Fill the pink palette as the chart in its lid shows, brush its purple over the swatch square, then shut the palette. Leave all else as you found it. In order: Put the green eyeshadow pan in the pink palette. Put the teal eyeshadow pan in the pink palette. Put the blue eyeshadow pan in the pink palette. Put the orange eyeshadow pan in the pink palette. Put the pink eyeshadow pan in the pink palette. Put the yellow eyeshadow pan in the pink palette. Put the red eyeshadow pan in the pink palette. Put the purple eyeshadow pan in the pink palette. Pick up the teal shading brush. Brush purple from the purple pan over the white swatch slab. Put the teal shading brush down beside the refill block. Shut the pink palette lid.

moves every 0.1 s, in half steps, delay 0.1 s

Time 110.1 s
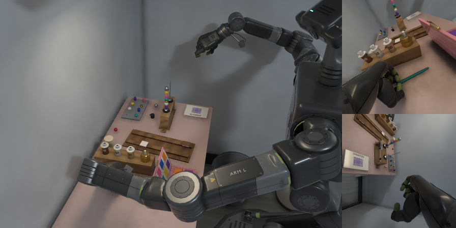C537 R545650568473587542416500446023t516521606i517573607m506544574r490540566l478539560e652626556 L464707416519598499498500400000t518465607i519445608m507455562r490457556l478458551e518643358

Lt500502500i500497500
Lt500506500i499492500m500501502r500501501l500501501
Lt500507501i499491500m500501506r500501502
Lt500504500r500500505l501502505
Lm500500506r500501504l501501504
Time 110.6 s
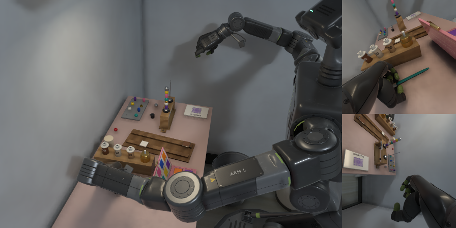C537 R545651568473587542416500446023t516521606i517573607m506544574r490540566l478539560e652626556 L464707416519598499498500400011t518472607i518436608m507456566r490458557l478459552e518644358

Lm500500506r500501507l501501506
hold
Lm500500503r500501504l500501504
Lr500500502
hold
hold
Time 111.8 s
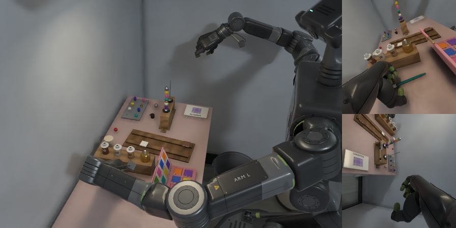C537 R545651568473587542416500446023t516520606i517573607m506544574r490540566l478539560e652626556 L468699413523597504508502400023t517479608i517427608m507456574r490459566l478461560e520642346

L556476450520440473500t501515514i499485514e564486384
L554480454520440473500t501511509
L553482456520440473500
L556482454518440472500t500503501
L558480452518440472500t499501500
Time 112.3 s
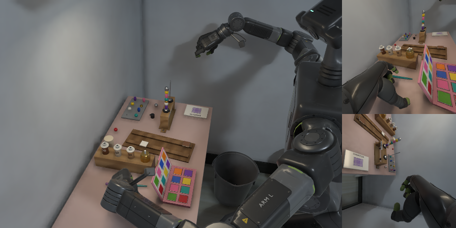C537 R545651568473587542416500446023t516520606i517573607m506544574r490540566l478539560e651626556 L481693403534589532554509416054t516500624i515406625m507456574r490459566l478461560e535638319

L558480452518442474500
L560480453518444474500
L560482455518448476500
L553484460515456480500
L541486468510468487500
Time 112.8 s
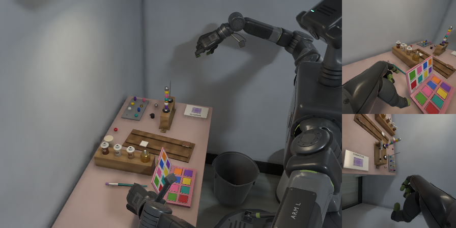C537 R545650568473587542416500446023t516520606i517573607m506544574r490540566l478539560e651626556 L494688392530575559587504451055t515501624i515406625m507456574r490459566l478461560e554628301

L523490481505484493500
hold
L502500500
hold
L500500500
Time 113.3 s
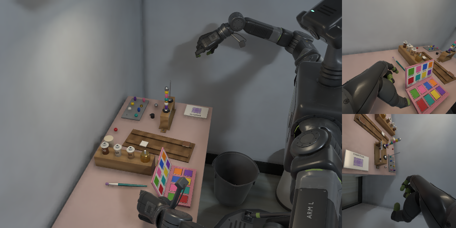C537 R545650568473587542416500446023t516521606i517573607m506544574r490540566l478539560e651626556 L500687388525571566593500464055t515501624i515406625m507456574r490459566l478461560e561622297

L502500510
L506500529
L513496545
L525490548
L539484534
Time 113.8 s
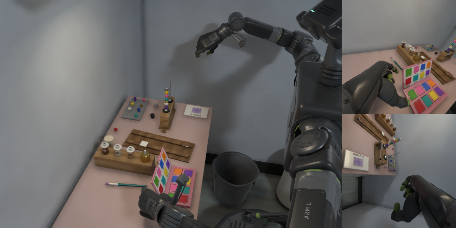C537 R545650568473587542416500446023t516520606i517573607m506544574r490540566l478539560e651626556 L501687393525571566593500464055t515501624i515406625m507456574r490459566l478461560e559624298

L556478515498500502500
L565480496496500501500
L571486489496500501500
L571500489496500501500
L570510491496500501500
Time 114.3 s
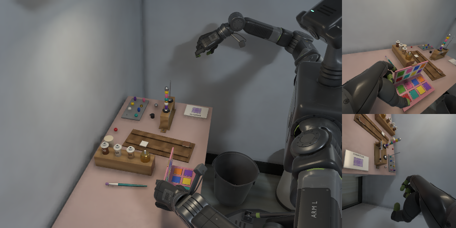C537 R545650568473587542416500446023t516520606i517573607m506544574r490540566l478539560e651626556 L513683396524572565593500464055t515501624i515406625m507456574r490459566l478461560e564619296

L566522494494500501500
L561532495494500501500
L555540496494500501500
L547546497496500501500
L535544499
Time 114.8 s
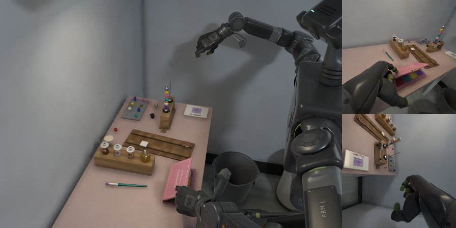C537 R546650568473587542416500446023t516521606i517573607m506544574r490540566l478539560e651626556 L528689394523575561594500465055t515501624i515406625m507456574r490459566l478461560e570616294

L522536501498502502500
L514530500
L508526499
L506522499
hold
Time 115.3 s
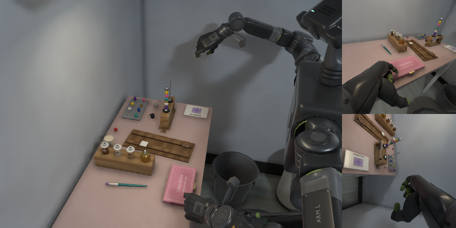C537 R545650568473587542416500446023t516520606i517573607m506544574r490540566l478539560e651626556 L534697393523577560593501464055t515501624i515406625m507456574r490459566l478461560e570620294

hold
hold
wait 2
L498502502
L496504501
hold
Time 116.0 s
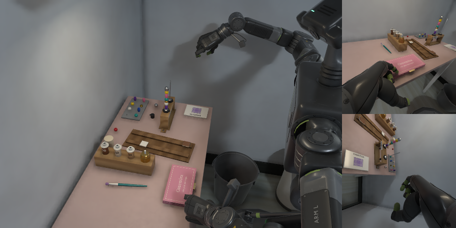C537 R546650568473587542416500446023t516520606i517573607m506544574r490540566l478539560e651626556 L534699393523577560593501464055t515501624i515406625m507456574r490459566l478461560e570621294

hold
Li500499500
hold
L500502502t500501500i499497500
L498488500t500507500i499491499
L495470495t500511499i499485497
L490456486i500489497
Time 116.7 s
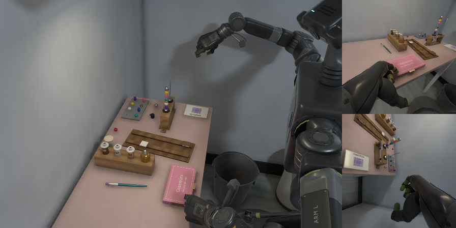C537 R546650568473587542416500446023t516520606i517573607m506544574r490540566l478539560e651626556 L534698393522577560593501464059t515503625i515403625m507456574r490459566l478461560e569621294

L485454477i500497499
L482454473e521452497
L480454473
L480456475
L480462475
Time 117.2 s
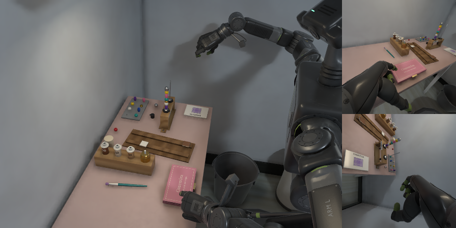C537 R546650568473587542416500446023t516521606i517573607m506544574r490540566l478539560e651626556 L531688389523577560593500464072t515512623i515394623m507456574r490459566l478461560e574611293

L479466477
L481466477
L480462473
L473450463e489396547
L468440457e491390559
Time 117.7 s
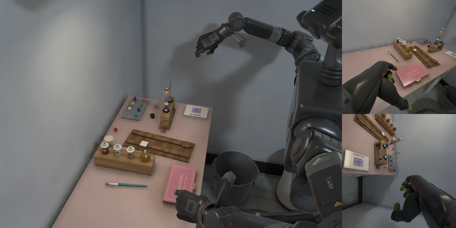C537 R545650568473587542416500446023t516521606i517573607m506544574r490540566l478539560e651626556 L526680383523577560593501464072t515512623i515394623m507456574r490459566l478461560e570591299

L472444461e495406556
L480458473
L490480484
hold
hold
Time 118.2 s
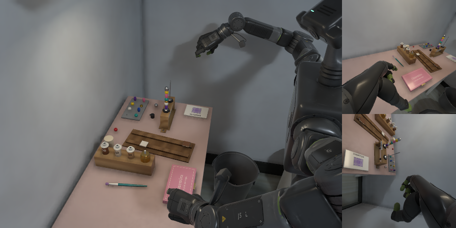C537 R546650568473587542416500446023t516520606i517573607m506544574r490540566l478539560e651626556 L521669376523577560593500464072t515512623i515394623m507456574r490459566l478461560e569572309

hold
hold
hold
hold
hold
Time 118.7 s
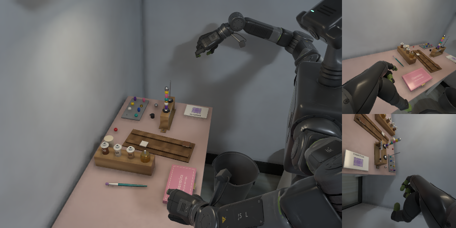C537 R545650568473587542416500446023t516520606i517573607m506544574r490540566l478539560e651626556 L521669375523577560593500464072t515512623i515394623m507456574r490459566l478461560e569572309

hold
hold
hold
hold
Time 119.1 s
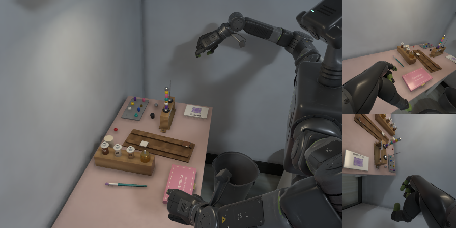C537 R545650568473587542416500446023t516520606i517573607m506544574r490540566l478539560e651626556 L521669375523577560593500464072t515512623i515394623m507456574r490459566l478461560e569572309

hold
hold
hold
hold
hold
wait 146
done
